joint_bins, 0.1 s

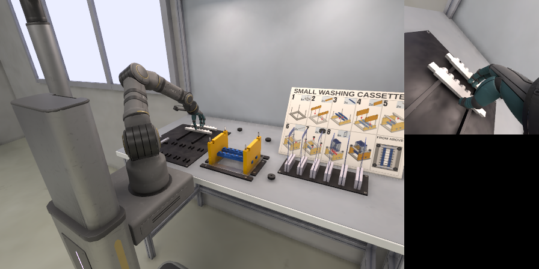R joints 126 -45 135 94 44 20 -10, 579 166 45, 0 0 -100, 100 1 0, 39, tips 12 14 105, 18 65 105, 3 66 106. Torso joints 516. Base. Camera -356 -546 502, 74 55 -40, 56 -82 -8

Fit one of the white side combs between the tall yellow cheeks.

130 125 130 128 133 126 123 124 128 128 128 128 128 128 128 128 128 128 128 128 128
